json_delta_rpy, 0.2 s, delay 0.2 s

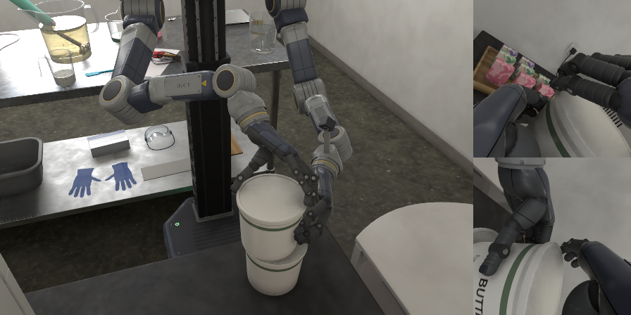R 705 -65 242, 59 -39 -70, 56 83 1, 96, tips 14 -26 115, 21 120 116, 4 118 117, -13 115 117, -28 111 98. L 706 -34 191, 15 -97 -21, -99 -16 0, 96, tips 15 19 118, 21 -102 125, 4 -102 126, -12 -102 122, -28 -101 104. Camera 1203 -289 750, -76 23 -61, 30 96 0

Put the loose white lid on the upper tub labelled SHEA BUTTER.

{"right": {"position": {"x": -0.8, "y": 2.1, "z": -1.4}}, "left": {"position": {"x": 0.0, "y": -0.1, "z": 0.0}, "grip": 0.95, "ring": {"ring_x": 0.0, "ring_y": 1.2, "ring_z": 0.0}}}
